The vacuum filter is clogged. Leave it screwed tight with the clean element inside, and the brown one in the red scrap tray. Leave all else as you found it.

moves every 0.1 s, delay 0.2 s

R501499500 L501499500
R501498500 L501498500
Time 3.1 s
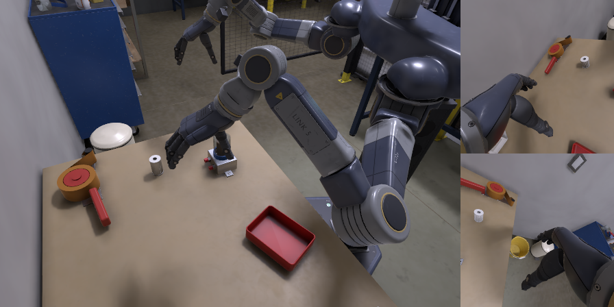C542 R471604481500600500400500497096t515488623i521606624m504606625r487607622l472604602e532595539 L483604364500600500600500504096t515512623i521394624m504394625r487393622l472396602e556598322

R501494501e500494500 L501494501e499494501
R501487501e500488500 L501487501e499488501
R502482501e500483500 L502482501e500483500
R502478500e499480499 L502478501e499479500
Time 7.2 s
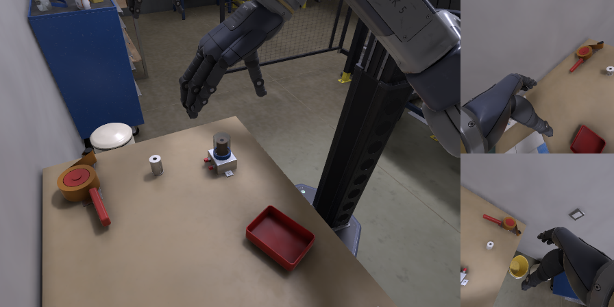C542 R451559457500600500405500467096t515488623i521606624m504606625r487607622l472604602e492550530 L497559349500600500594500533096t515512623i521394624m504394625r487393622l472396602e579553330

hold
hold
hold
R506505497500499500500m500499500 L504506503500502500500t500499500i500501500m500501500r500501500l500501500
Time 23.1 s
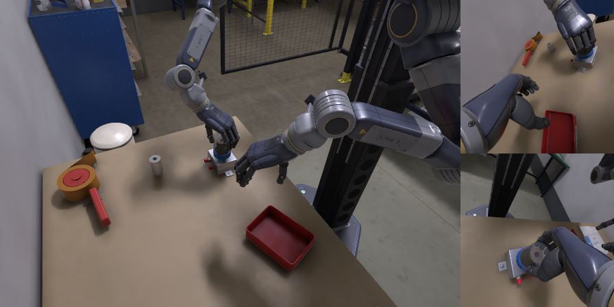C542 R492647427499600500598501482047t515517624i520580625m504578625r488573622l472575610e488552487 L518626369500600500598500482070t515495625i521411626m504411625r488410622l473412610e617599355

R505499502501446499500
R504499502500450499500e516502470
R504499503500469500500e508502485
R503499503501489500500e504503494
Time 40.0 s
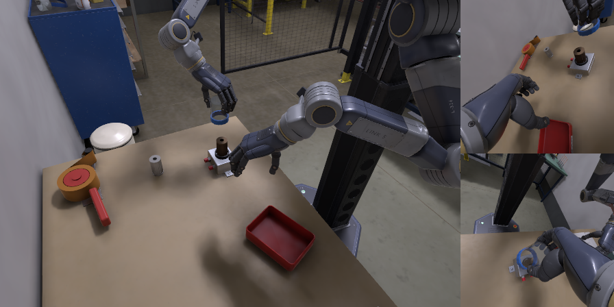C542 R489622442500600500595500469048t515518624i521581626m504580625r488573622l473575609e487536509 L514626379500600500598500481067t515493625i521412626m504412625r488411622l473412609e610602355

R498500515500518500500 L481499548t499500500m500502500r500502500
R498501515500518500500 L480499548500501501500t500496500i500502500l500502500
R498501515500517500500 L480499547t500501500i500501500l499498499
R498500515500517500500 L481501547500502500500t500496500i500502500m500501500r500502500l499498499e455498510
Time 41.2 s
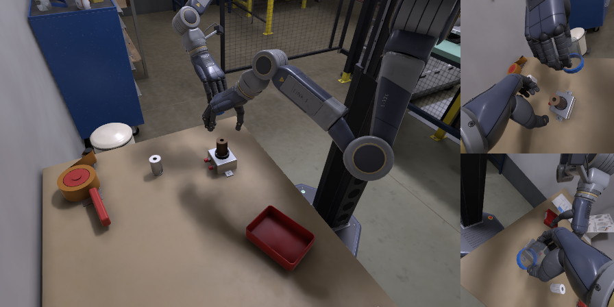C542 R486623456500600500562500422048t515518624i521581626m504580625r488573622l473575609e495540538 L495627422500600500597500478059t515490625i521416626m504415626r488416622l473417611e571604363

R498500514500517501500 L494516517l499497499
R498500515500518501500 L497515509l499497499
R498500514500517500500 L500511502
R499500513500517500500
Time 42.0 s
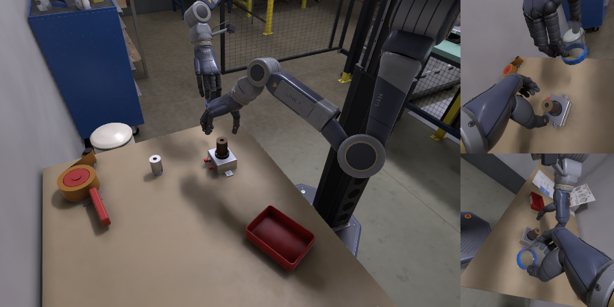C542 R484624465500600500526500403048t515518624i521581626m504580625r488573622l473575609e505541552 L493634427500600500597500478059t515490625i521417626m504416626r488416622l473417611e570605366

R500499503500504500500
hold
hold
hold
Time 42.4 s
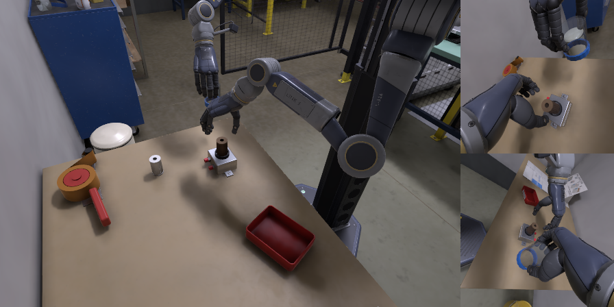C542 R483624468500600500515500401048t515518624i521581626m504580625r488573622l473575609e508539555 L493634427500600500597500478059t515490625i521417626m504416626r488416622l473417611e570605366

hold
hold
R502500499
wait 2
L502501499m500501500r500501500
L501509499t500499500l500498499
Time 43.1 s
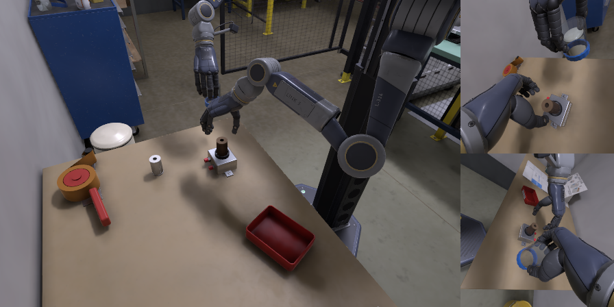C542 R484624468500600500515500401048t515518624i521581626m504580625r488573622l473575609e508539555 L493634427500600500597500478059t515490625i521417626m504416626r488416622l473417611e570605366

Rt503541485 L501517499t500497500i500503500m500504500r500504500l499497498
L501524500500501501500t500496500i500502500m500501500l499500498
L501528500t500498500i500503500m500503500l499495498
L501524500t500497500r500502500l499502498e507504503
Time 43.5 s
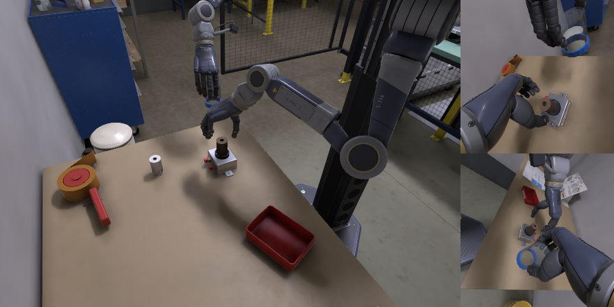C542 R484624468500600500515500401048t514518624i521581626m504580625r488573622l473575609e508539555 L493639427500600500597500477055t515488625i521418626m504418626r488418622l473418611e572607367

L501516499t500491499i500505499m500504499l500502499
L501508499t500498500i500501500m500501500
Lt500491499i500505500m500504500
Lt500503500i500499500m499500500
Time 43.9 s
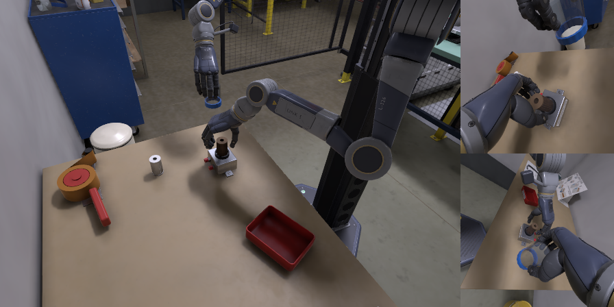C542 R484624468500600500515500401048t514518624i521581626m504580625r488573622l473575609e508539555 L493648427500600500597500477046t515482624i521422625m504421625r488420622l473419609e576609368

Lt500498500i500504500m500504500r500504500l500505500
Lt500491500i500511500m500511500r500512500l500513500
Lm500512500r500512500
Lt500499500i500501500m500501500r500507500l500505500
Lt500495499i500502499m500499499r500503500l500502500
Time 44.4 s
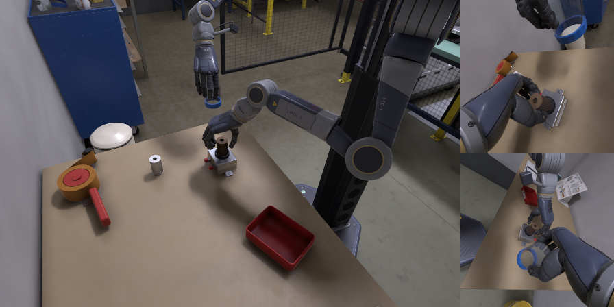C542 R484624468500600500515500401048t514518624i521581626m504580625r488573622l473575609e508539555 L493649427500600500597500477039t515479624i521426625m504426625r488425622l473424609e577609368

Lt501487496i500506498m500501498
Lt502483495i500509497m500504498l500501500
Li500509498
Lt501485496i500512497m500506499r500502500l500502500
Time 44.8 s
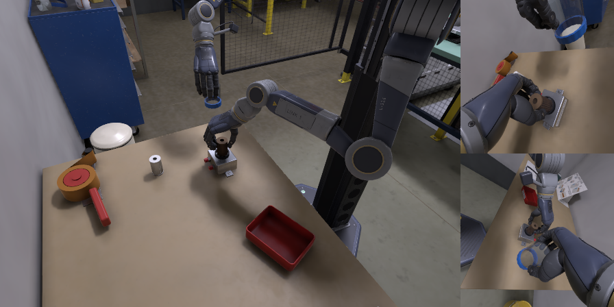C542 R484624468500600500515500401048t514518624i521581626m504580625r488573622l473575609e508539555 L493649427500600500597500477031t515474624i521429625m504430625r488433622l472431609e577609368

hold
hold
L501491499
Rt505540486 L501481499
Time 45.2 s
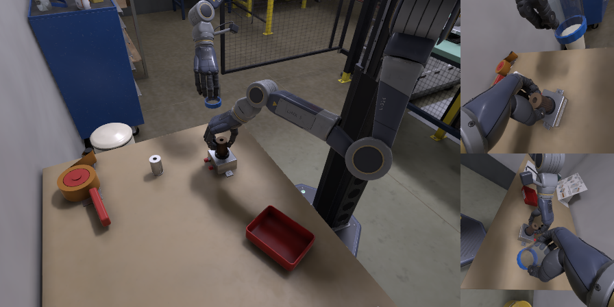C542 R484624468500600500515500401048t514518624i521581626m504580625r488573622l473575609e508539555 L493649427500600500597500477029t515473623i522429625m504430625r488434622l472433609e577609368

L501472500
L502466499500499500500
L507463490500496500500e491492491
L512466480500493500500
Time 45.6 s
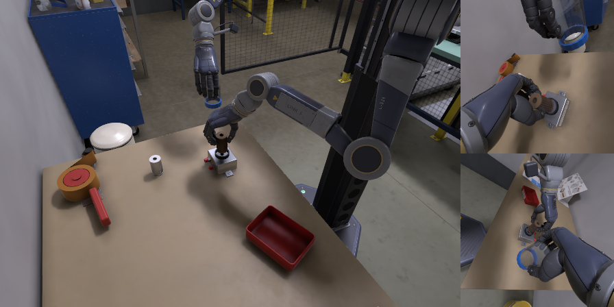C542 R484624467500600500515500401048t514518624i521581626m504580625r488573622l473575609e508539555 L493643427500600500597500477029t515473624i522429625m504430625r488435622l472433609e574608367

L518478468500489500500
L523490459500486499500
L526497455500485499500e541507498
L526500454500484500500e543505499
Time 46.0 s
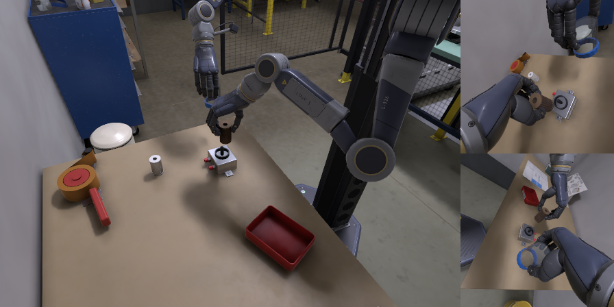C542 R483624468500600500515500401048t514518624i521581626m504580625r488573622l473575609e508539555 L497628419499600500599501487029t515473624i522429625m504430625r488435622l472433609e576607364

L525501454500484500500
R501499500 L525500454499484499500
L526500454499484499500
L526500454500484500500e537494498
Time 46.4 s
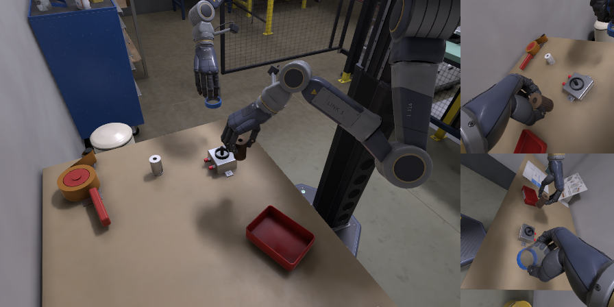C542 R484624467500600500515500401048t514518624i521581626m504580625r488573622l473575609e508539555 L507628399499600501599501511029t515473624i522429625m504430625r488435622l472433609e595610364

L526500454500484500500e535491497
L525501454500484499500
L525502454500484499500
L525505456499485500500e531480490
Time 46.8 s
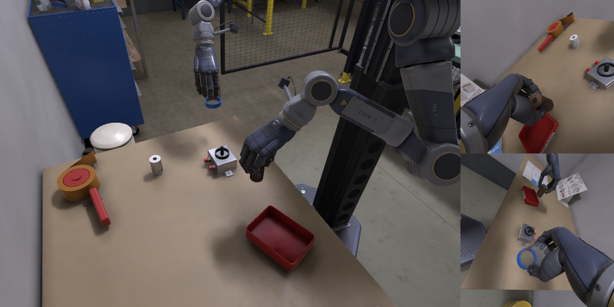C542 R484624467500600500515500401048t514518624i521581626m504580625r488573622l473575609e508539555 L518628379499600500594501534029t515473624i522429625m504430625r488435622l472433609e612607364

L522514461499486500500e531468478
L519524466500488499500e526466477
L513529477500492500500e517472482
L508529488500496500500e508479484
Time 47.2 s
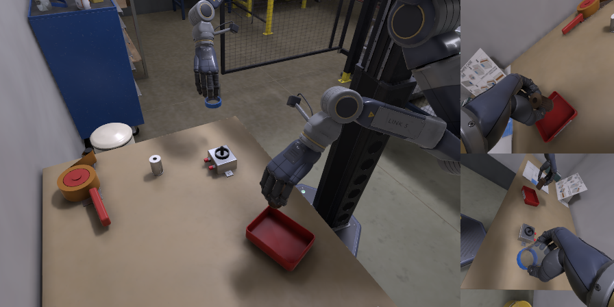C542 R484624467500600500515500401048t514518624i521581626m504580625r488573622l473575609e508539555 L528631360500600500584501555029t515473624i522429625m504430625r488435622l472433609e626599360

L504524496e501485486
L501517500e497489488
L500508500t502485496i498512498e497494493
L501502500e498498498
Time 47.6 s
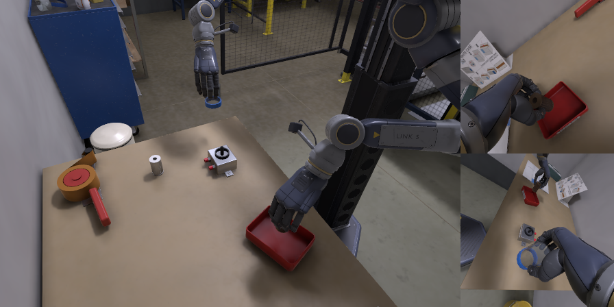C542 R484624467500600500515500401048t514518624i521581626m504580625r488573622l473575609e508539555 L532643353500600500579500561029t515473624i522429625m504430625r488435622l472433609e631589353

hold
hold
hold
hold
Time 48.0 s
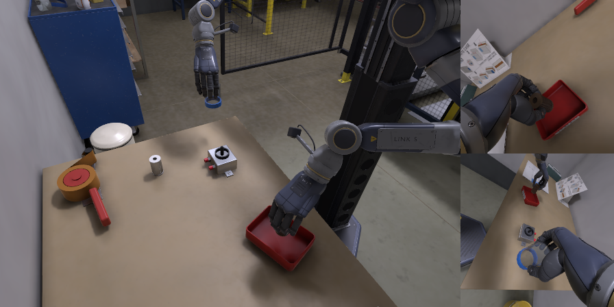C542 R484624467500600500515500401048t514518624i521581626m504580625r488573622l473575609e508539555 L532645353500600500579500561029t516473624i520429626m504431625r488435622l472433609e630587351

hold
Rt506540486 L500499501
hold
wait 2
L501507501e497497495
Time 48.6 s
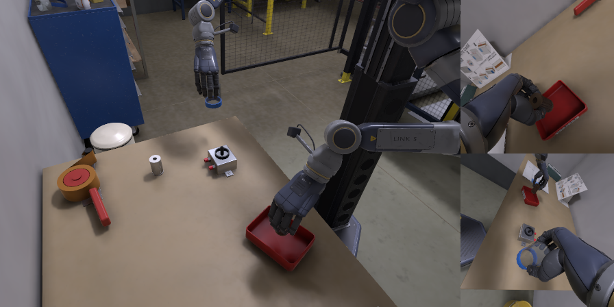C542 R484624467500600500515500401048t516518624i521581626m504580625r488573622l473575609e508539555 L531645353500600500579500561029t516473624i520429626m504431625r488435622l472433609e630587351

L501514501e495493490
L501520500e493493490
Rt503541485 L501522500t500485496i500512497m501505498e492495492
L501520500e494500497
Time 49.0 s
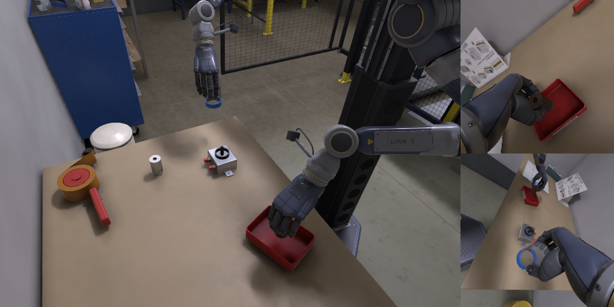C542 R484624467500600500515500401048t516518624i521581626m504580625r488573622l473575609e508539555 L531649354500600500579500561029t516473624i520429626m504431625r488435622l472433609e629586349

L501516500e497505501
L501511501e499506503
L501507500t501489497i500508498m500504498e499504503
L501504500t500496499i500503499m500501499e499502501
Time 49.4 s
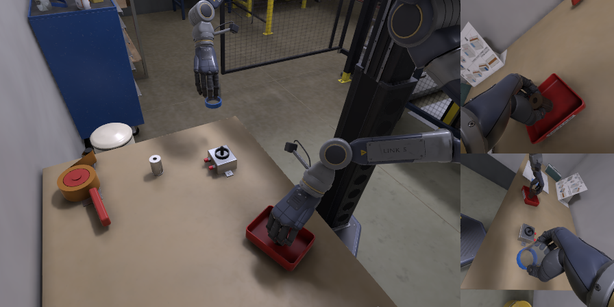C542 R484624467500600500515500401047t516518624i521581626m503580625r488573622l473575609e508539555 L532658354500600500579500561029t515474624i520429625m504431625r488435622l472433609e626586348

Lt500501500i500499500m500499500r500499500l500499500e499501500
Lt500502500i500498500m500498500r500497500l500497500
Rt502540485 Lt500503500i500496500m500496500r500496500l500496500
Lt500504500i500496500m500495500r500495500l500495500
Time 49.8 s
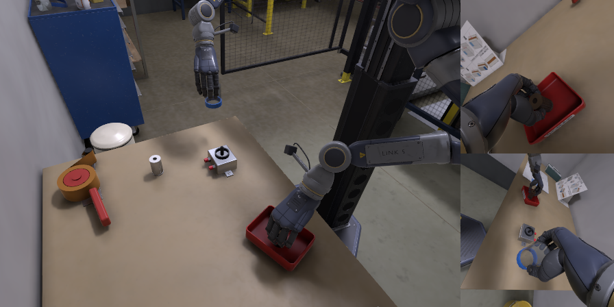C542 R484624467500600500515500401047t516518624i521581626m503580625r488573622l473575609e508539555 L532659353500600500579500561031t515475624i521428625m504430625r488434622l472433609e626587348

Lt500507500i500494500m500494500r500489500l500489500
L501499501i500497500
Lt500505501m500497501
hold
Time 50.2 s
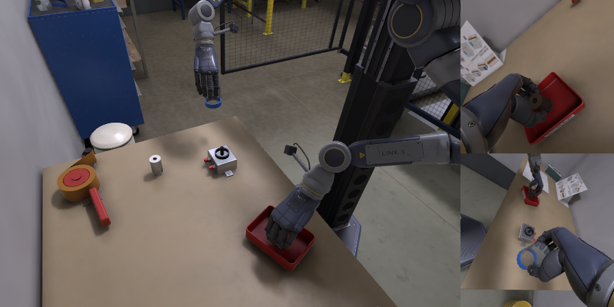C542 R484624467500600500515500401047t514518624i521581626m503580625r488573622l473575609e508539555 L532659353500600500579500561042t515481624i521423625m504424625r488426622l472424609e626587348

hold
hold
L501491500
L501480500
L500469501
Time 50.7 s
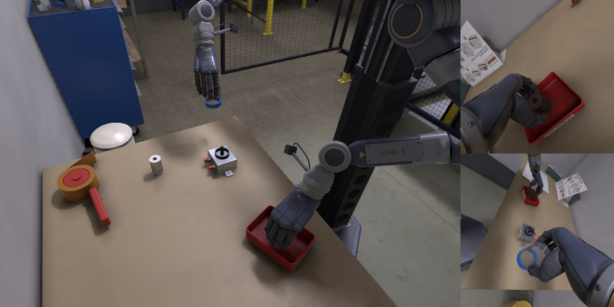C542 R484624467500600500515500401047t514518624i521581626m503580625r488573622l473575609e508539555 L532659354500600500579500561047t515484625i521422625m504422625r488421622l472420609e626587348

L499462502
L493457506500502500500e490484485
L484455512500504500500t500501500i500499500m500499500l500499500e479487482
L473463519500506500500e464495482
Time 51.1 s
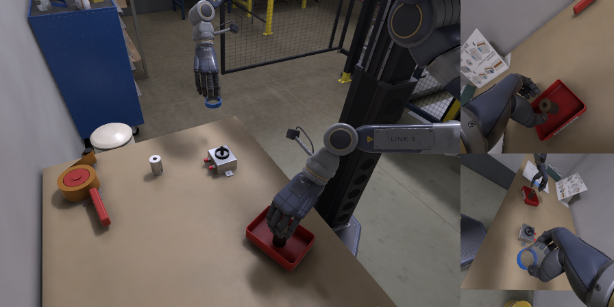C542 R484624467500600500515500401047t514518624i521581626m503580625r488573622l473575609e508539555 L531645354500600500579500561047t515484625i521422625m504422625r488421622l472420609e627582346

L464475525500508500500r500499500l500499500e452502485
L458487529500510500500e446506489
Rt505540486i499474495 L456495531500511500500t500501500i500499500m500499500r500498500l500499500e444507495
L457499532500510501500e445506499
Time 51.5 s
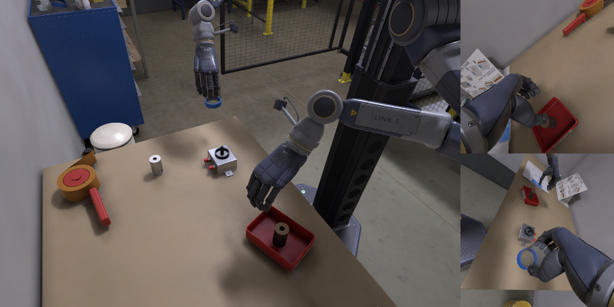C542 R484624467500600500515500401047t514518624i521581626m503580625r488573622l473575609e508539555 L520631361500600500584500554049t515485625i521422625m504421625r488421622l472419609e613579338

L457499531500510501500t500502500i500498500m500499500l500498500
L457499531500510501500
L457499531500511501500m500499500r500499500
L457500531500511501500e451495512
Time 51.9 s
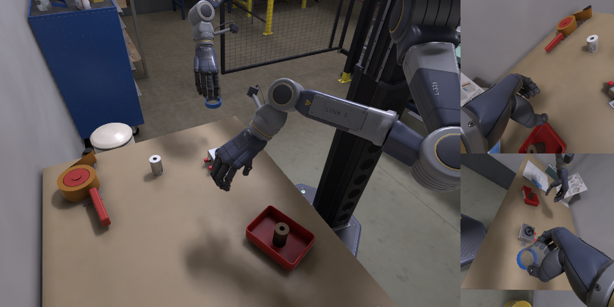C542 R484624467500600500515500401047t514518624i522581626m503580625r488573622l473575609e508539555 L498630377500600500592500538051t515486625i521420625m504420625r488420622l472417609e589582337

L456499530500510501500t500501500i500499500m500499500r500499500l500499500e452491514
L456499530500510501500m500499500e455492517
L456499530500510501500t500502500i500498500m500498500r500499500l500499500e457492520
L457499530500510501500i500499500m500499500e459491523
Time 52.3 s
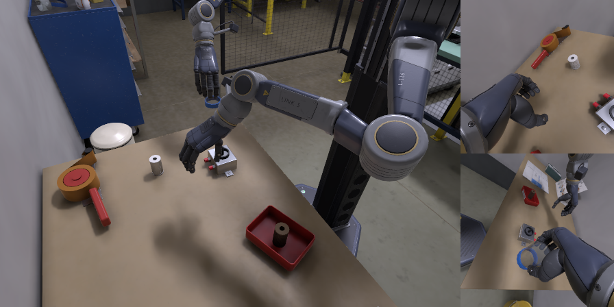C542 R484624467500600500515500401047t514518624i522581626m503580625r488573622l473575609e508539555 L479630390500600500597500523053t515487625i521419625m504419625r488419622l472416609e567580343

L457499530500511501500i500499500m500499500r500498500l500499500e461490526
L456499529500511501500e463490529
L456500529500510501500i500499500m500499500e465491533
L459508528500509502500l501499500e469495536
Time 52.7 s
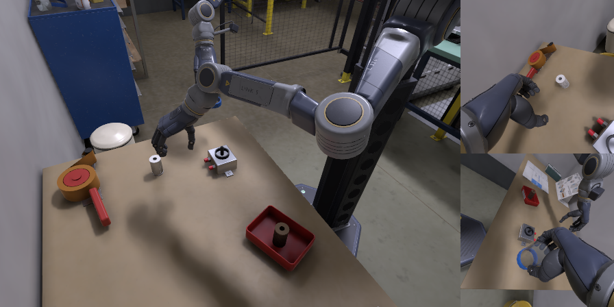C542 R484624468500600500515500401047t514518624i522581626m503580625r488573622l473575609e508539555 L460631404501600500600499507056t514489625i521418625m504418625r488417622l472415609e548576353

L463516524500509502500e474499538
L473523516500506501500e483504534
L484528509500504501500e492508526
L494526502e497510516
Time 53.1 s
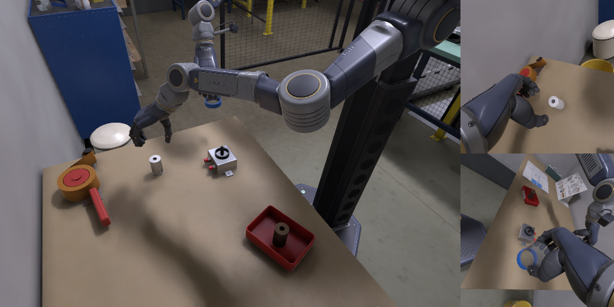C542 R483624468500600500515500401047t514518624i522581626m503580625r488573622l473575609e508539555 L442635416501600500600499493057t514489625i521417625m504417625r488417622l473414609e535573369

L499519498e500508509
L501510497
hold
hold
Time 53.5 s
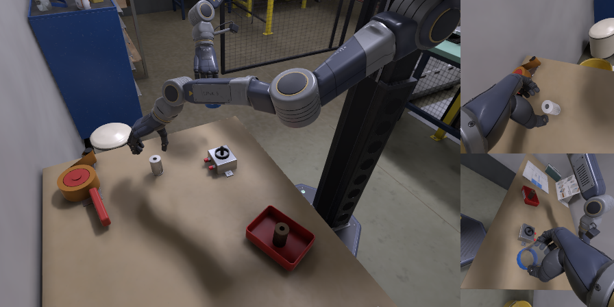C542 R484624468500600500515500401047t514518624i522581626m503580625r488573622l473575609e508539555 L439645418501600500600499491057t515489625i521417625m504417625r488417622l473414609e532576377

hold
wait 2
L502499498
hold
hold
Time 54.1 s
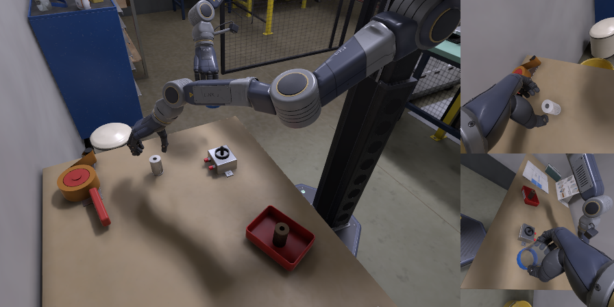C542 R484624468500600500515500401047t514518624i522581626m503580625r488573622l473575609e508539555 L439646418500600500600500491057t515489625i521417625m504417625r488417622l473414609e532577377

hold
L503508499l500501500
L503517499t500498500i500503500m500503500r500503500l500503500
L503524499t501496500m500502500
L502526500t501498500i500503500m500503500l500503500
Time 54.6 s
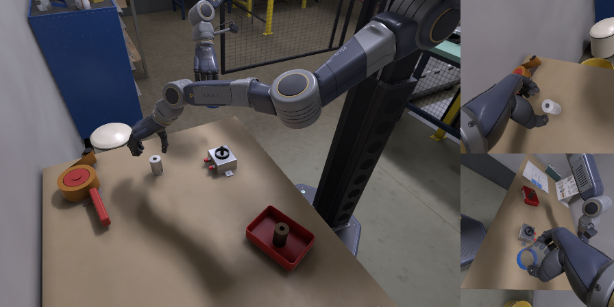C542 R484624468500600500515500401047t514518624i522581626m503580625r488573622l473575609e508539555 L439647417500600500600500491057t514489625i521417625m504417625r488417622l473414609e533577377

L502523500t501497500i500502500r500502500l500502500
L502516499t500491499i500505500m500504500r500502500
L502508499t500497500i500502500m500501500
L502502500t500501500m500501500
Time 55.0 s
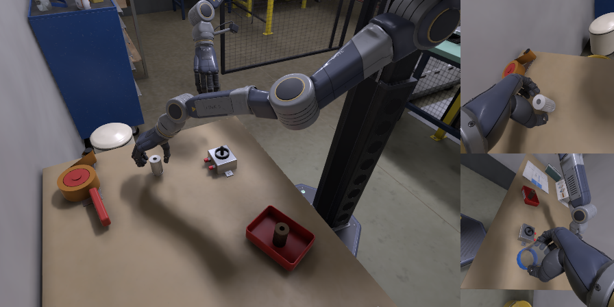C542 R484624468500600500515500401047t514518624i522581626m503580625r488573622l473575609e508539555 L440657417500600500600500491051t515486625i521420625m504420625r488419622l473418609e533582382

Li500498500
hold
Lt500496500i500504500m500505500r500504500l500504500
Lt500488500i500512500m500512500r500512500l500512500
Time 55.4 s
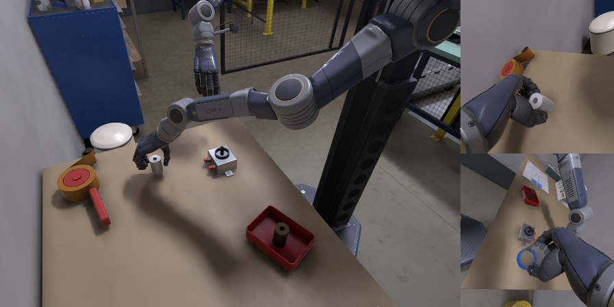C542 R484624468500600500515500401047t514518624i522581626m503580625r488573622l473575609e508539555 L440660417500600500600500491048t515484625i521422625m504422625r488421622l473419609e533583383

Lt500488500m500512500r500512500
Lt500498500i500501500m500501500r500507500l500507500
Lt500493498i500502499m500500499r500504500l500504500
Rt506540486 Lt501486496i500506498m500501498
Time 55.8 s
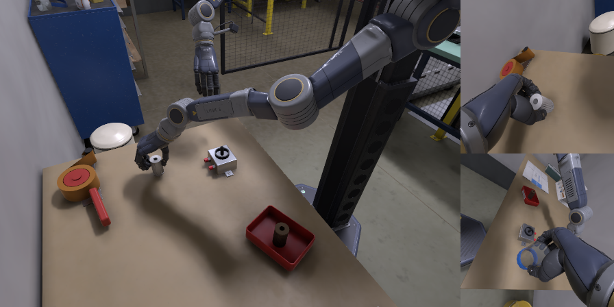C542 R484624468500600500515500401047t514518624i522581626m503580625r488573622l473575609e508539555 L440660417500600500600500491031t515477625i521430626m504431626r488431622l473428609e533583383

Lt501482495i500510498m500504498
Lm500504499
Li499512497m501506499r500501500l500502500
Lt501488497i499511498m501505499
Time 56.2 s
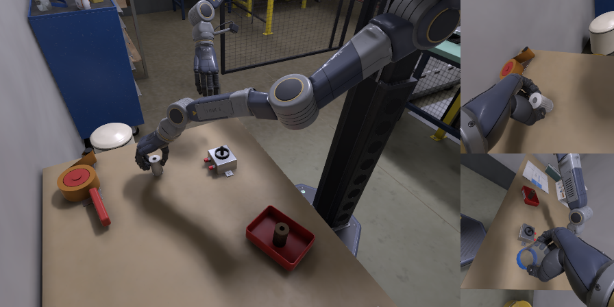C542 R484624468500600500515500401047t516518624i522581626m504580625r488573622l473575609e508539555 L440660417500600500600500491029t515473624i521429625m504430625r488434622l473432609e533583383

Lt501491498i499509498
L502498499m500504499
L502490499
L502480500e499491490
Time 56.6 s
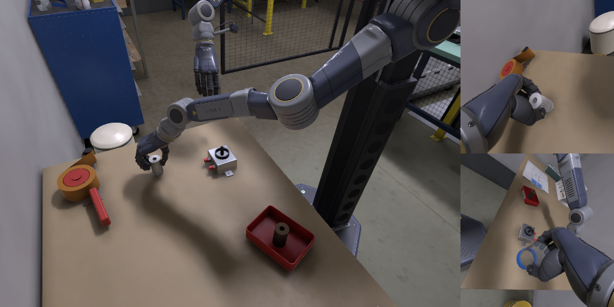C542 R484624468500600500515500401047t516518624i522581626m504580625r488573622l473575609e508539555 L440660417500600500600500491029t515474624i521429625m504431625r488435622l473434609e533583383

Rt503540486 L502470500e498487486
L504462500e499486483
L510455501e502485478
L518453502501501500500t502487497i500509498e504485475
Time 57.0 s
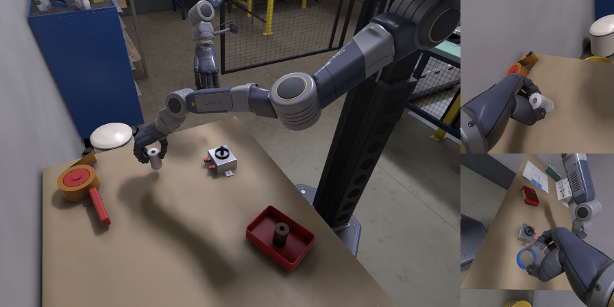C542 R484624468500600500515500401048t516518624i522581626m504580625r488573622l473575609e508539555 L440650417500600500600500491029t515474624i521429625m504431625r488435622l473434609e533580379

L529458504501503500500t502486497i500510498m500504499
L540467507500503500500t502484496i500511498m500505499
L548479509500503499500
L552489510500504499500t501483495i499513497m501506498r500501500l500501500e520504477
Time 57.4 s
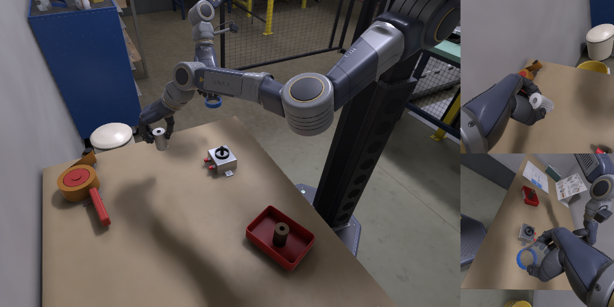C542 R484624468500600500515500401048t516518624i522581626m504580625r488573622l473575609e508539555 L449632419499600500599501489029t515474624i521429625m504431625r488435622l473434609e536574367

L554496510500505499500t501483496e521506479
L554500510500504499500e521508483
L553502510500504499500e521510486
Rt502540486 L551505509500504499500e520511489
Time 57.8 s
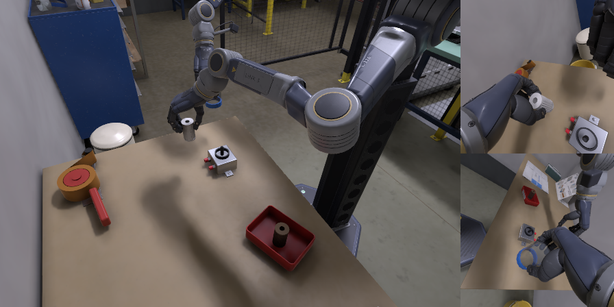C542 R484624468500600500515500401048t516518624i522581626m504580625r488573622l473575609e508539555 L471627423499600500599501483028t515474624i521430626m504432625r488436622l473435609e545575356

L542512508500503499500e518513493
L530518506500502499500e515513497
L516519503t501486496i499511497m500505498e509510500
L507516501t501489497i499509498m500504499
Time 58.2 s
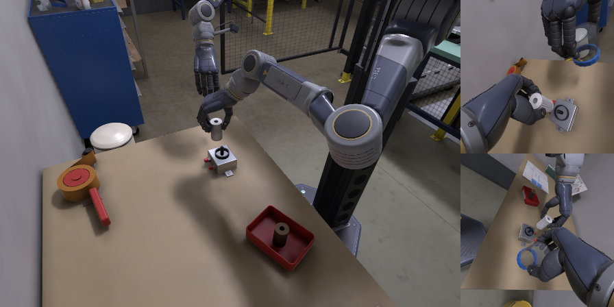C542 R484624468500600500515500401047t514518624i522581626m504580625r488573622l473575609e508539555 L490631426499600500598501478028t515474624i521430626m504432625r488436622l473435609e554581351

L502509501
L501503500t501488497
hold
hold
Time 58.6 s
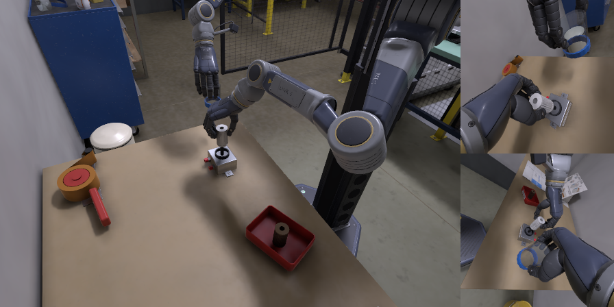C542 R484624468500600500515500401047t514518624i522581626m504580625r488573622l473575609e508539555 L493637427500600500598500478029t515475624i521430625m504432625r488436622l473435609e557584351

L502504500
L502508500
L501511500
L501511500
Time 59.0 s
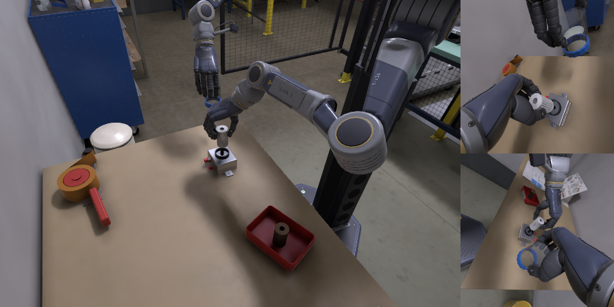C542 R484624468500600500515500401047t514518624i522581626m504580625r488573622l473575609e508539555 L493638427500600500598500478029t515475624i521430625m504432625r488436622l473435609e557584352

L501513500
L502517500
L502517500
L502514499t502486497i500510498
